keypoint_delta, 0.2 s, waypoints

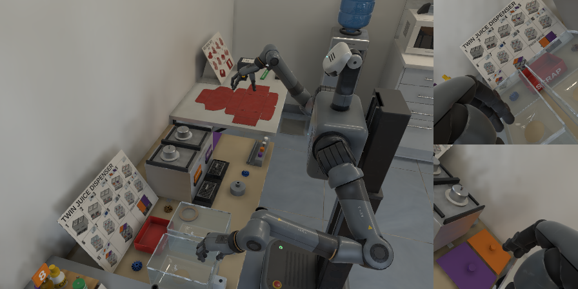R 147 746 1522, -9 100 1, -99 -9 4, 94, tips 17 -9 123, 28 100 125, 6 103 125, -13 40 66. L -7 934 653, -18 98 6, 94 19 -30, 27, tips 16 -25 124, 25 -69 125, 6 -69 125, -15 -69 121. Base. Camera 1115, 0 59 81, 100 -1 0

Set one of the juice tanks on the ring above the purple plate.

R514492506501500498501501502t500501500i500502499m500500500r500500500 L508511500501502499493499501t500500500i500500500m500500499r500500500
